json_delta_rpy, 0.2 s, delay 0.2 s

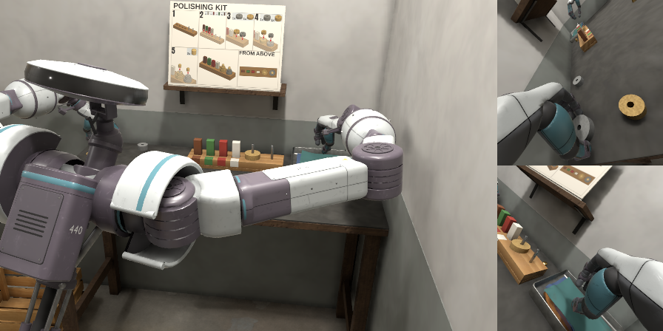R 972 -331 923, 32 20 -92, 72 58 38, 25, tips 21 35 153, 30 80 155, 5 81 154. L 848 576 827, 15 9 -98, -50 87 0, 58, tips 21 -19 153, 30 -97 155, 6 -97 154. Base. Camera -619 -655 1582, 84 33 -43, 37 -93 3

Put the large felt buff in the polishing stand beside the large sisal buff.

{"left": {"grip": 0.32, "thumb": {"thumb_x": 0.0, "thumb_y": 3.9, "thumb_z": -0.7}, "index": {"index_x": 0.1, "index_y": -1.0, "index_z": -0.8}, "middle": {"middle_x": -0.1, "middle_y": -6.6, "middle_z": -0.5}}}
